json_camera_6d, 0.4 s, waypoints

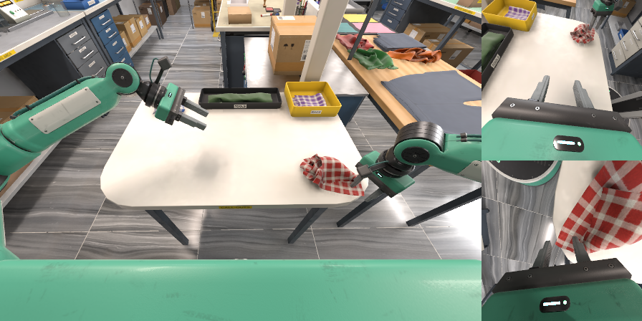R 366 91 532, -1 61 79, -47 -70 53, 43. L -114 -125 531, 82 34 46, 0 80 -60, 50. Base. Head 0 52. Camera 489, 0 -61 -79
{"right": {"position": [0.366, 0.091, 0.532], "rotation": [-0.884, 0.368, -0.289, -0.468, -0.703, 0.535], "gripper": 0.043}, "left": {"position": [-0.114, -0.125, 0.531], "rotation": [0.577, -0.495, -0.650, 0.005, 0.797, -0.603], "gripper": 0.050}, "base": [0.000, 0.000, 0.000], "head": [-0.001, 0.908]}

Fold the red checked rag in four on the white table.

{"right": {"position": [0.360, 0.084, 0.541], "rotation": [-0.884, 0.365, -0.292, -0.467, -0.701, 0.539], "gripper": 0.043}, "left": {"position": [-0.114, -0.125, 0.532], "rotation": [0.577, -0.496, -0.649, 0.006, 0.797, -0.604], "gripper": 0.050}, "base": [0.000, 0.000, 0.000], "head": [-0.001, 0.908]}
